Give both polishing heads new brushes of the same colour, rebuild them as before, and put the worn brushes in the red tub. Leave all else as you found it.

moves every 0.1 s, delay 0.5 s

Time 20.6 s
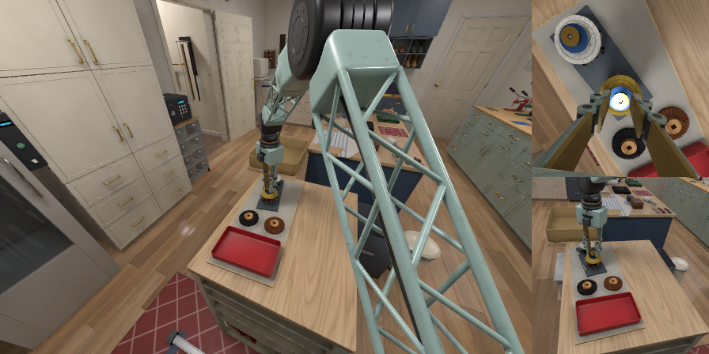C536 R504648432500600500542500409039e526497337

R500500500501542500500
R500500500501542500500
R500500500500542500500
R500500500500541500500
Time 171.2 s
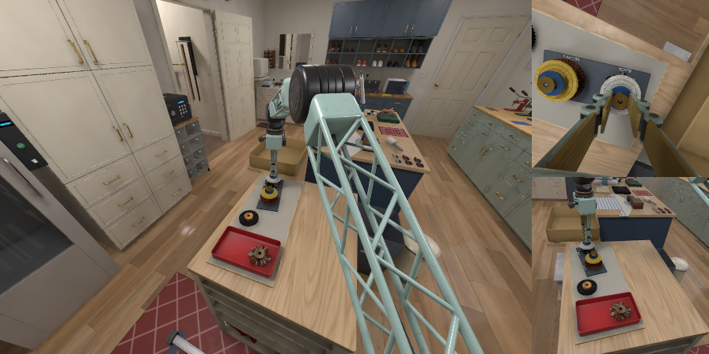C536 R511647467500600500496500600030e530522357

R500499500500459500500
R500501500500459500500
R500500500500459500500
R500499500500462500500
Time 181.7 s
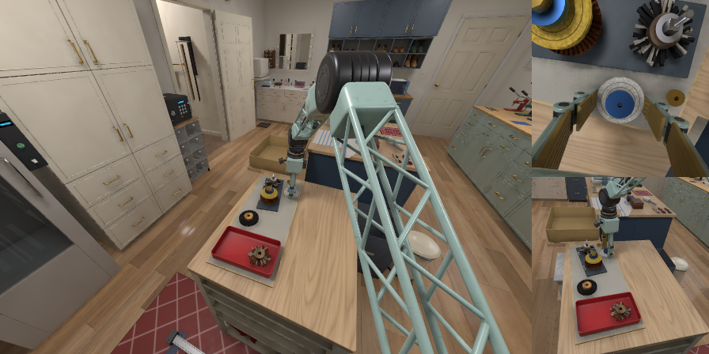C536 R538672450500600500519500598087e544516355

hold
R500490500
R500478500
R500468499
R499465501
R492461505
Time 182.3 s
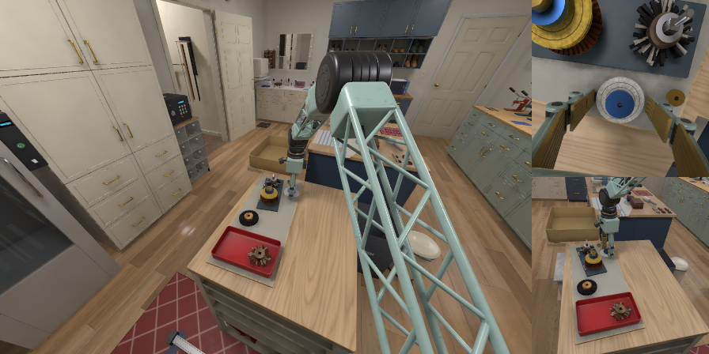C536 R538672450500600500519500598100e544516355

R484459510499500500460
R472464517499500500460
R464473523499500500460
R457484527499500500460
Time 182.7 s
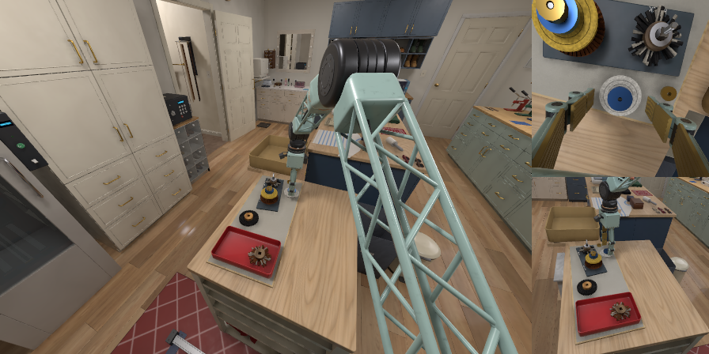C536 R538662450500600501519499598100e544512352

R456491527500500500460
R463497523500500500473
R473499517
R486501509
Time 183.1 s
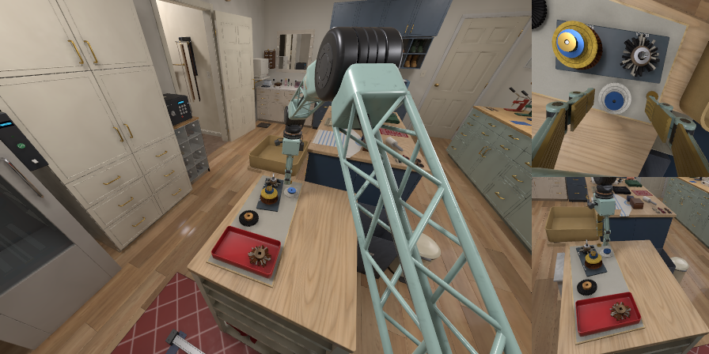C536 R527644456500600500519500598087e539510350

hold
hold
hold
R500510501
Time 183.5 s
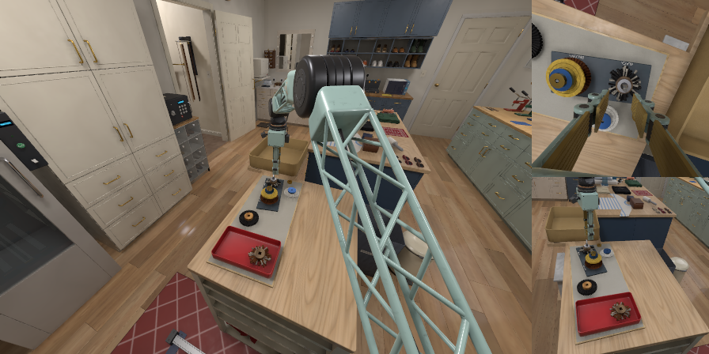C536 R513641465501600499519501598046e532518355

R500521501501500500500
R500532501
R500534500
R500528500
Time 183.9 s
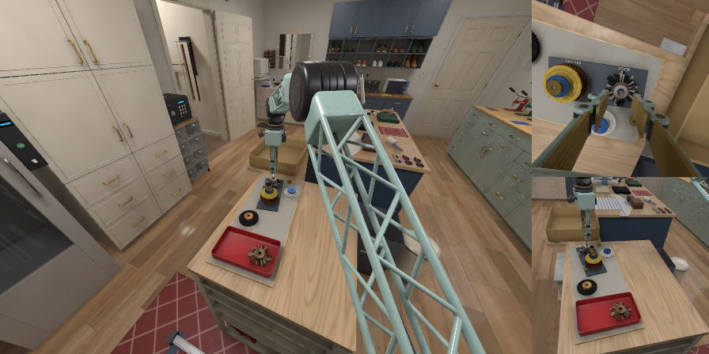C536 R511642466500600499519501598046e530521356

R500519500
R500508500
R500504500
hold
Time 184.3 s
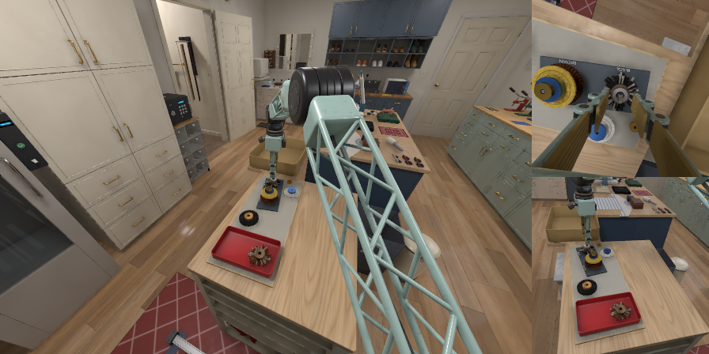C536 R511653467500600500519500598046e529525359

hold
hold
R500500500500500500480
hold
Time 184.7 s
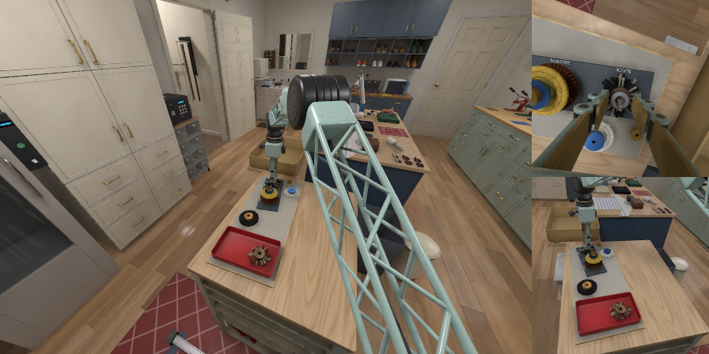C536 R511659467500600500519500598046e529527360

hold
hold
hold
hold
hold
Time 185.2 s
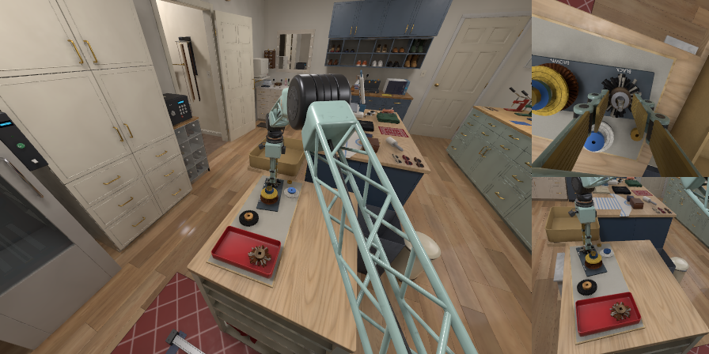C536 R511659467500600500519500598044e529527360

R500500500500500500490
hold
hold
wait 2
R500486500
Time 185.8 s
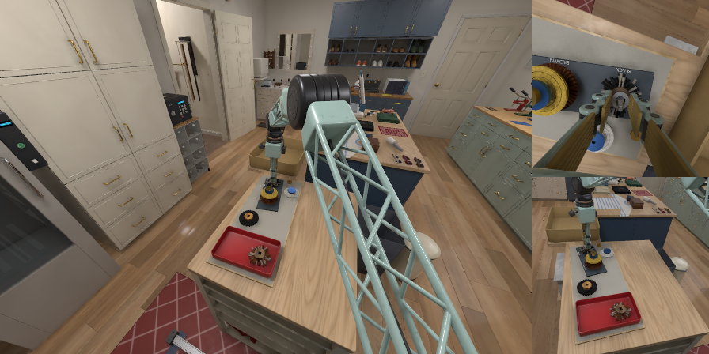C536 R511659467500600500519500598033e529527360

R500472500
R500460499
R499461499
R496468491
R491477482
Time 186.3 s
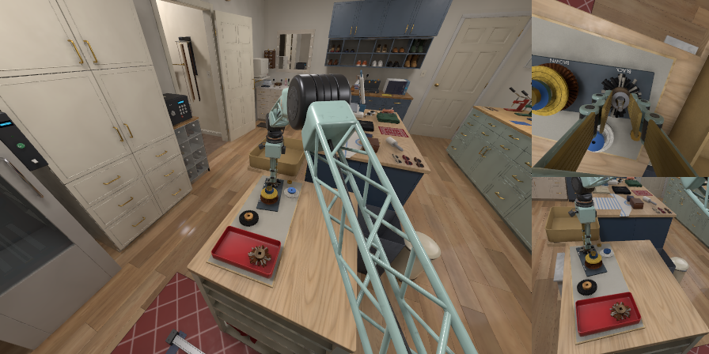C536 R511657466500600500519500598032e529526359

R484490469
R478497458
R476502454
R476504453
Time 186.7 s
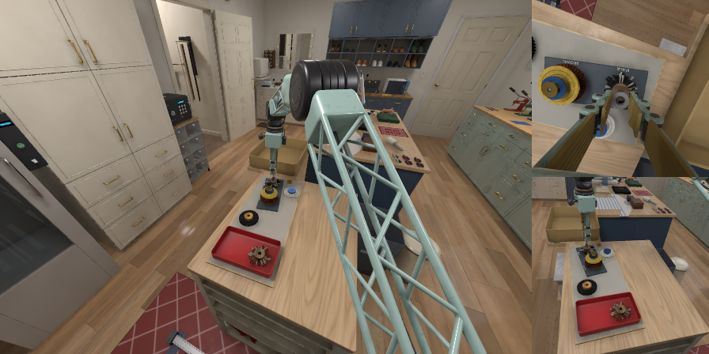C536 R510641465500600501519499598032e529518355

R476505453
R477505453
R477506454
R477509454
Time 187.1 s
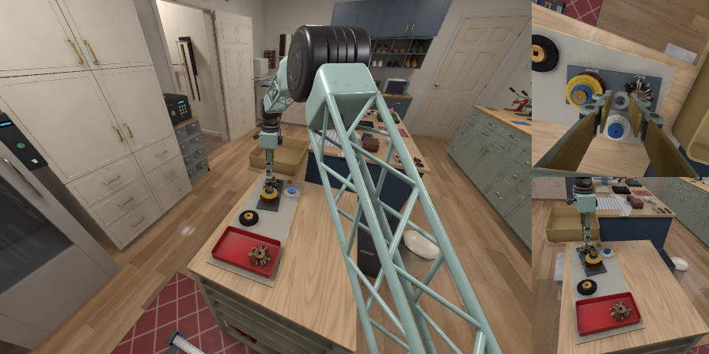C536 R502639449500600502519498598032e525504344

R477513455
R477517457
R478520458
R480522460
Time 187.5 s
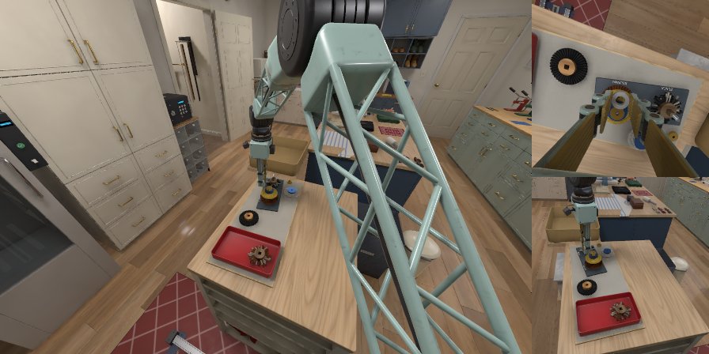C536 R492642429500600502519498598032e520493332

R484518468
R489512478
R494506489
hold
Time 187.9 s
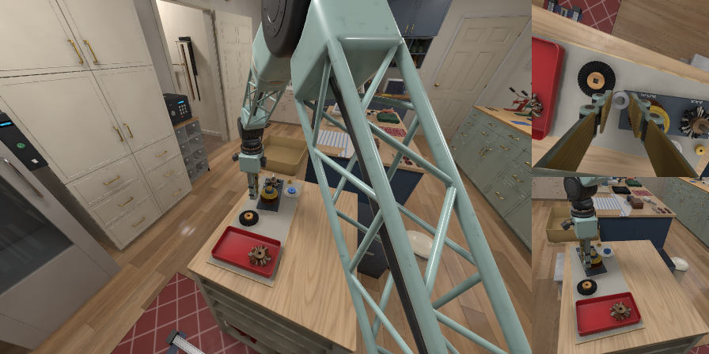C536 R482648410501600502519498598032e514488325

hold
hold
R501511500
R501522500
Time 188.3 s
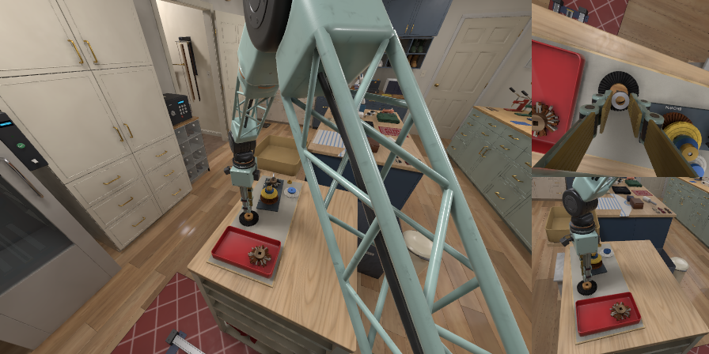C536 R478654400501600501519499598032e510487322

R500526501
R500520500
R500511500
R500505499500500500513
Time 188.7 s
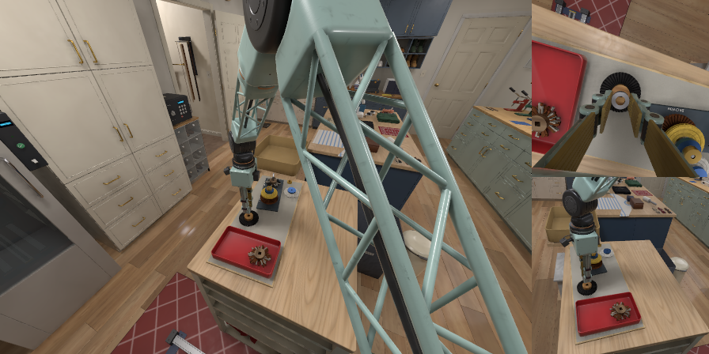C536 R477656400500600500519500598032e510488323

R500501499
R500501500
hold
hold
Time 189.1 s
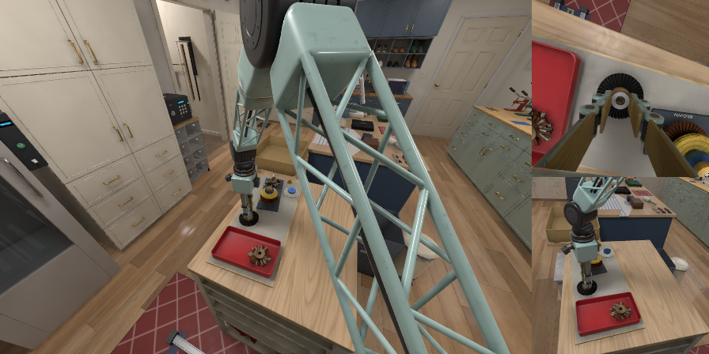C536 R478664400500600500519500598032e508492327

hold
hold
hold
R500492500
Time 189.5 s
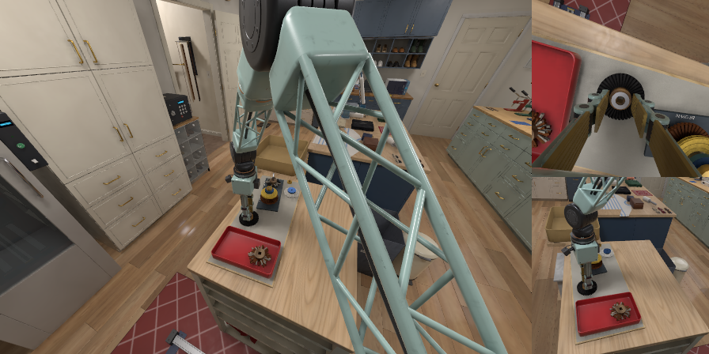C536 R478665400500600500519500598046e508492327

R501483502
R505473509
R509468518500500500510
R515467528
R518470535
R520477541
R522482544
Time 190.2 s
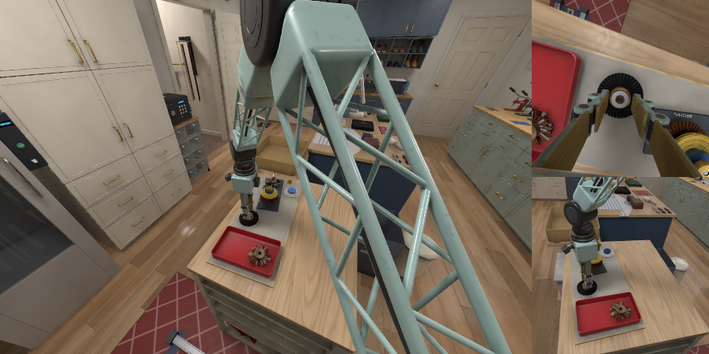C536 R478660401500600500519500598046e510489325

R523489546
R524495547
R524499547
R524500548
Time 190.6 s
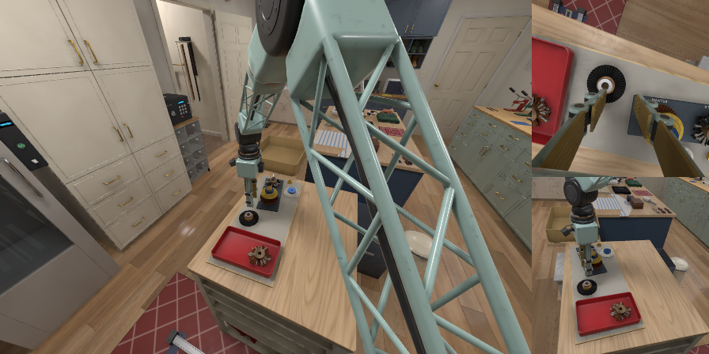C536 R484647413500600500519500598056e516489327

R524501548
R523501548
R523501547
R523501546
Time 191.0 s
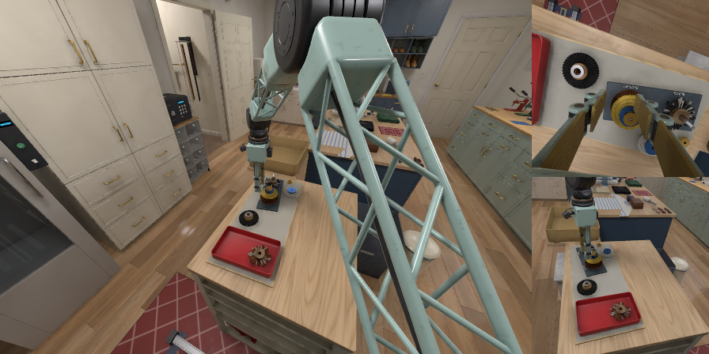C536 R494642432500600499519501598056e522498337

R519502537
R513502526
R506501513
hold
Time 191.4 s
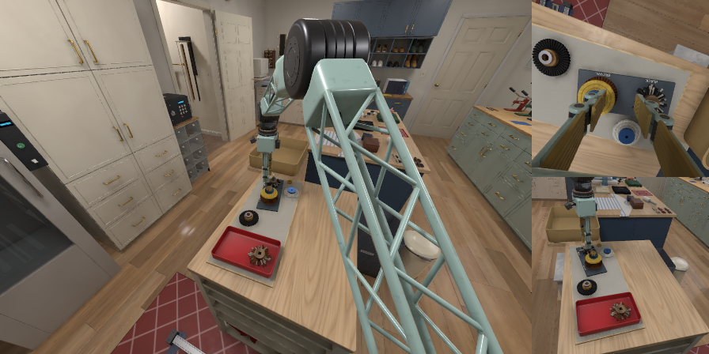C536 R504641452500600498519502598056e527511349

hold
hold
R499512501
R499524501
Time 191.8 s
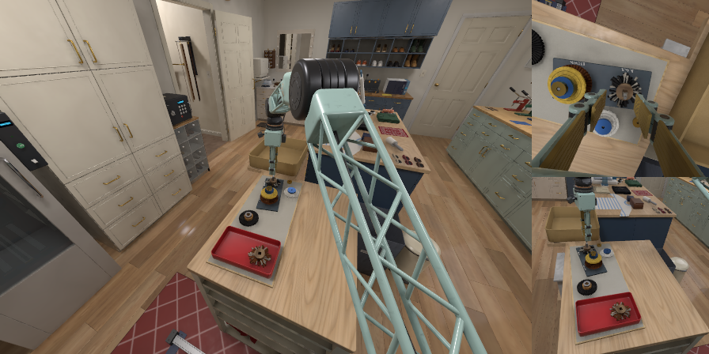C536 R511641466500600498519502598056e530521356

R500537500
R500539500
R500532500
R500523500
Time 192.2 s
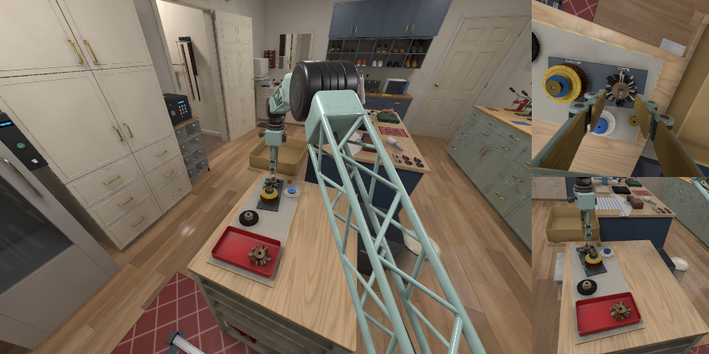C536 R511642467500600500519500598056e530521356

R500510500
R500505500
hold
hold
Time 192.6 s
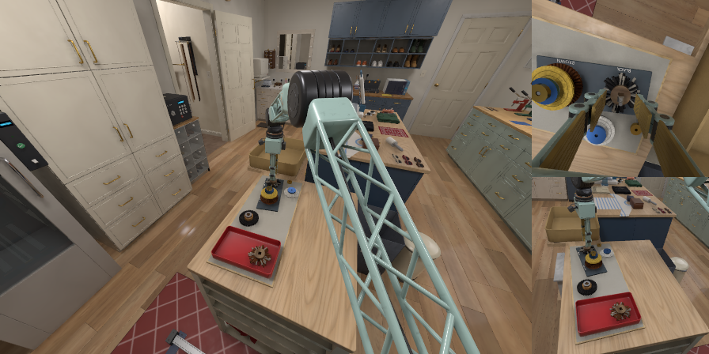C536 R511657467500600499519500598056e529528360

hold
R500500500500500500478
hold
hold
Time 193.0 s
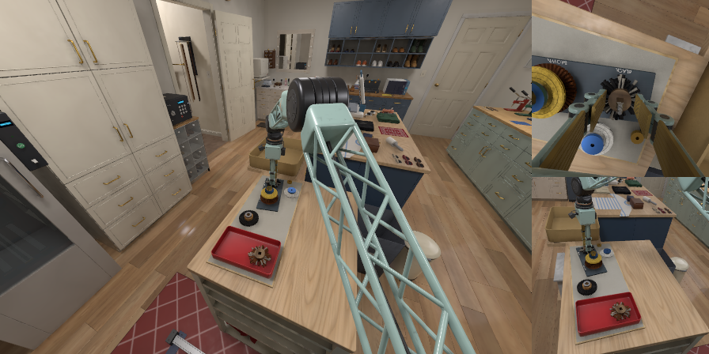C536 R511661467500600500519500598056e529529360

hold
hold
hold
hold
hold
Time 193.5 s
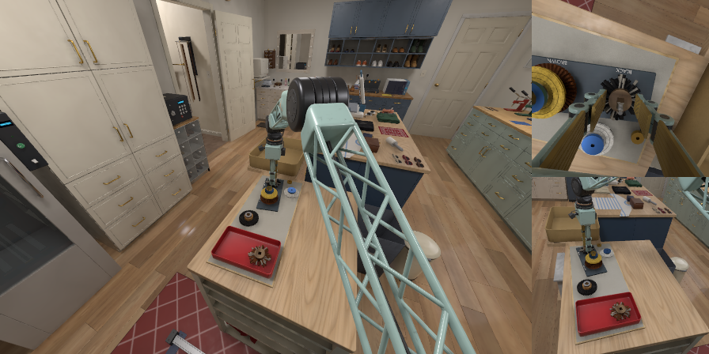C536 R511661467500600500519500598047e529528360

R500488500
R500475500
R500464500
R500462500
R500462500
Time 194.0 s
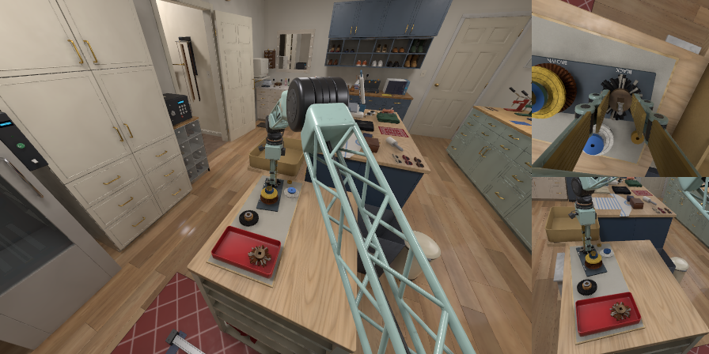C536 R511661467500600500519500598042e529528360

R500462499
R496469490
R491479479
R485489464
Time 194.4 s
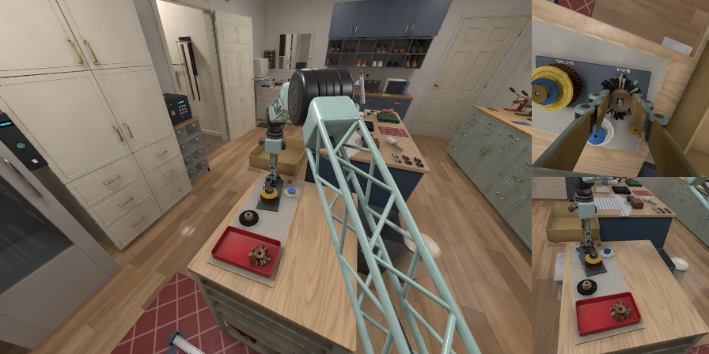C536 R511649466500600500519500598042e529522357

R481497454
R478502449499500500500
R478503448
R478504448
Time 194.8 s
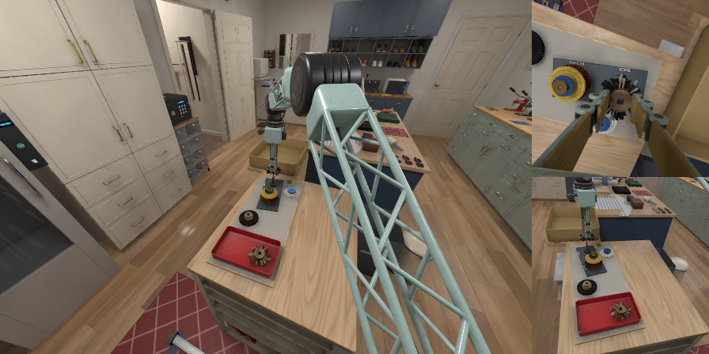C536 R509636462500600501519499598042e529514351

R479504449
R479505449
R479506449
R479507450
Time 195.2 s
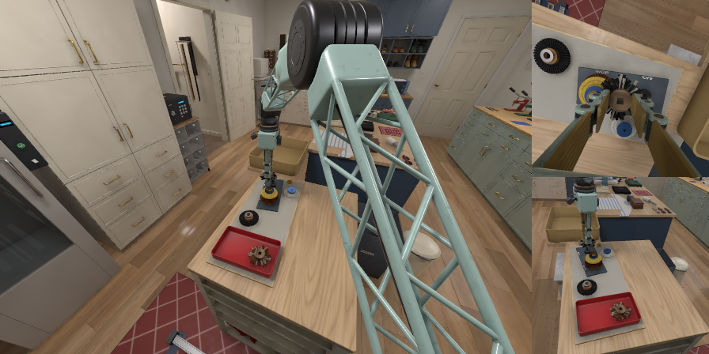C536 R501636445500600502519498598042e526501341

R479509451
R479512451
R479513451
R479514450
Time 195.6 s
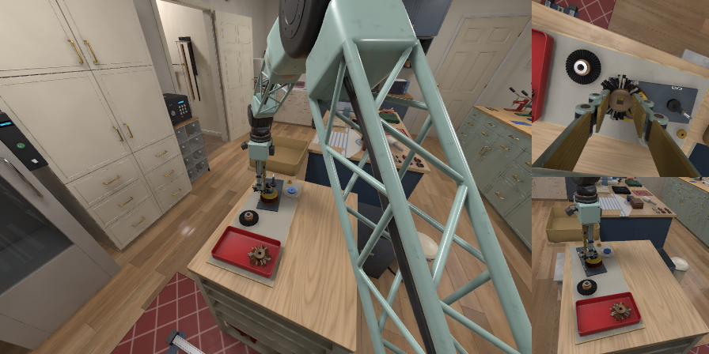C536 R493638423500600502519498598042e521489328

R479513450
R479513451
R479513451
R479513451
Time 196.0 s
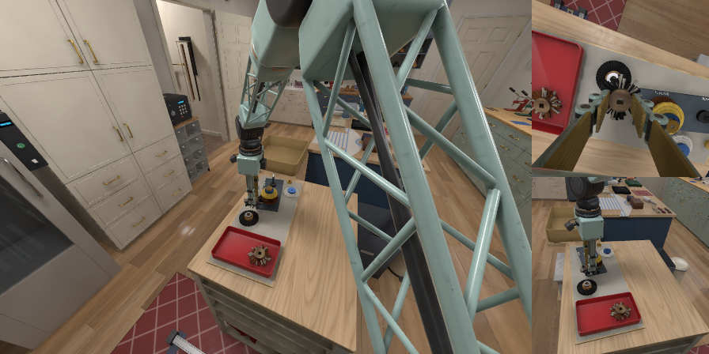C536 R484642401500600502519498598042e516481318

R480513453
R484511462
R488508473
R494504487
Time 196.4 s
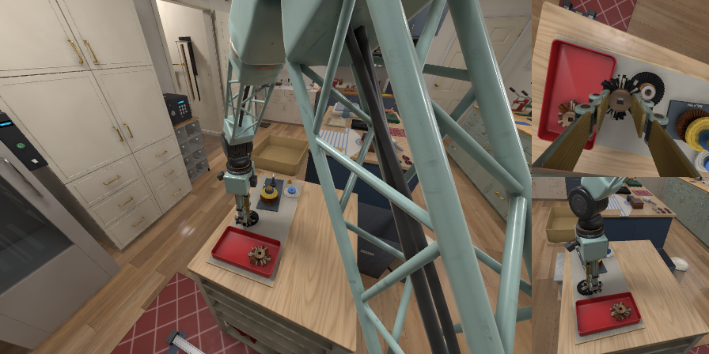C536 R475648380500600502519498598042e510476309

R498501496
hold
hold
R500514501
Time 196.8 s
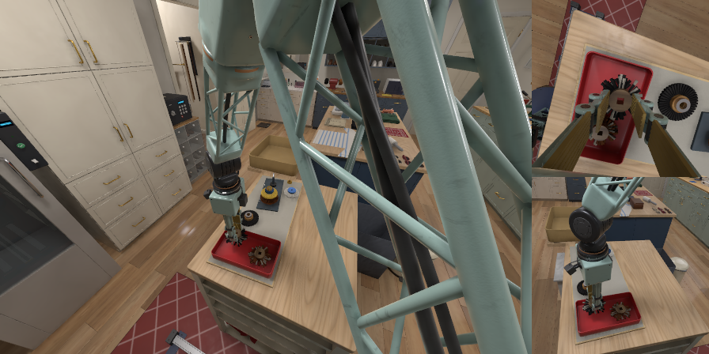C536 R467653361501600502519498598042e503473300

R499528501
R499532501
R500524499
R500513500
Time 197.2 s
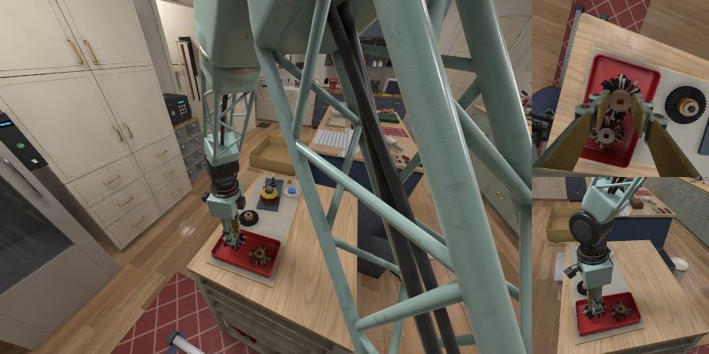C536 R467654359500600500519500598042e503473301

R500506500501500500513
hold
R500501500500500500500
hold
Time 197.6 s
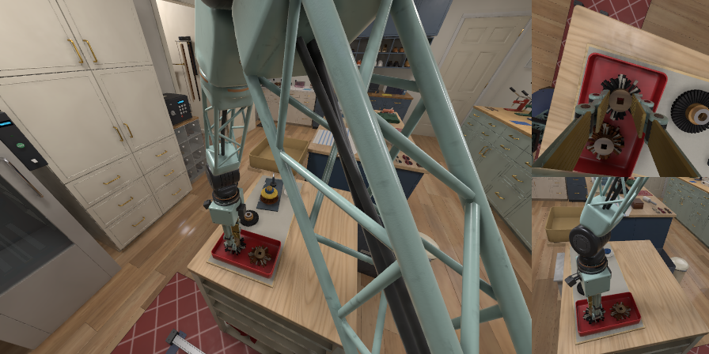C536 R466665360500600500519500598042e499480308

R500500500
hold
hold
hold
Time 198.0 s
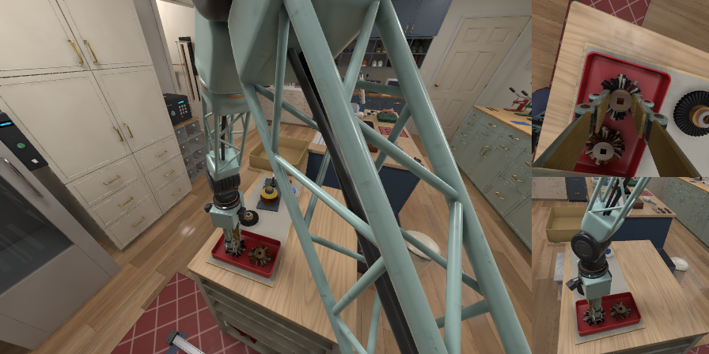C536 R466666360500600500519500598046e498480308

R501489502
R502479507500501500500
R507478523500503500500
R511487540499504500500
R514495551499505500500
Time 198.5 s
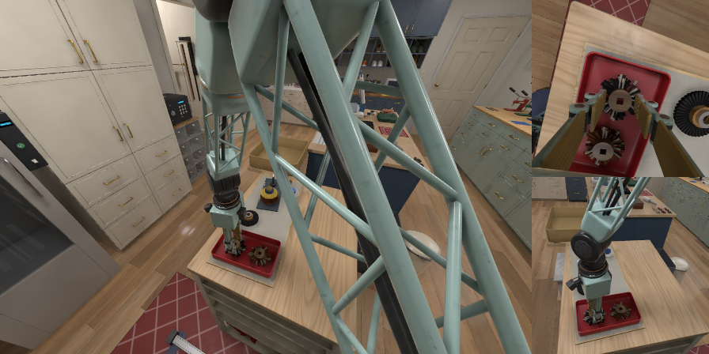C536 R466667360500600500519500598055e498480308

R515499554500505500500
R516501556501505500500
R516502555501506500500
R513500544502505500500
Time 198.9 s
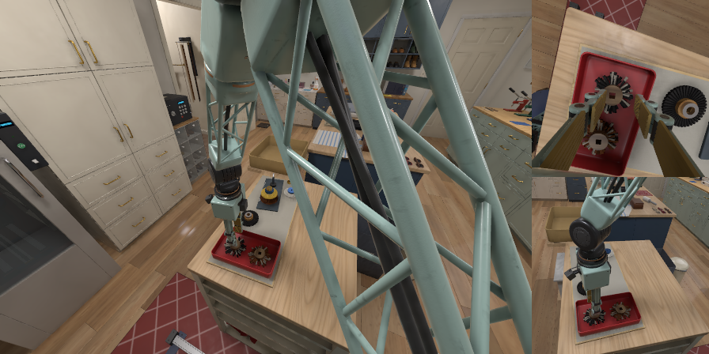C536 R468659366500600501522499598055e501478306

R509501532502503499500
R505500517
hold
hold
